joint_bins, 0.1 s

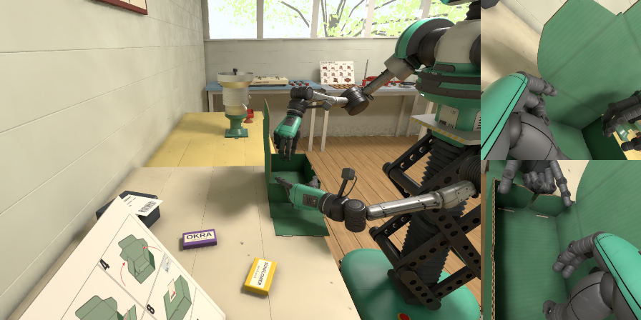R joints 41 20 -39 88 46 -75 -17, 527 -44 101, -3 -8 -100, 59 81 -8, 37, tips 15 21 125, 23 73 126, 7 73 125, -10 40 66, -21 39 60. L joints 14 13 -4 68 109 -54 -15, 532 108 82, 1 -100 -6, -100 -1 -1, 72, tips 15 12 123, 15 -106 124, 6 -43 74, -10 -40 67, -22 -39 60. Torso joints 306. Base. Camera 703 855 470, 0 -92 -40, -100 1 -1

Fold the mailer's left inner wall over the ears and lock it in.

127 125 126 121 126 132 129 98 128 128 128 128 128 128 128 128 128 128 128 128 128 128 128 128 128 128 128 128 128 128 191 128 128 128 128 128 128 128 128 128 128 128 128 128 128 128 128 128 128 128
